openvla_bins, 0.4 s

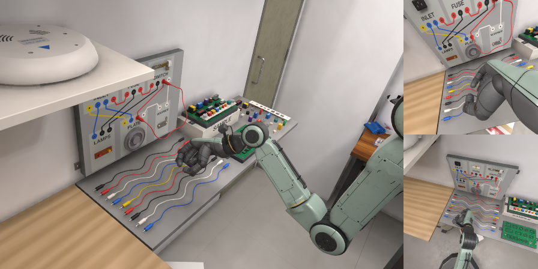R -66 113 986, -67 74 -7, -48 -36 80, 9, tips 22 36 129, 23 76 131, 8 53 89, -13 48 79. Base. Camera 790, 13 -82 -55

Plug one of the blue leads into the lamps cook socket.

85 194 100 192 91 80 21 128 128 128 128 128 128 128 128 128 128 128 128 128 128 128
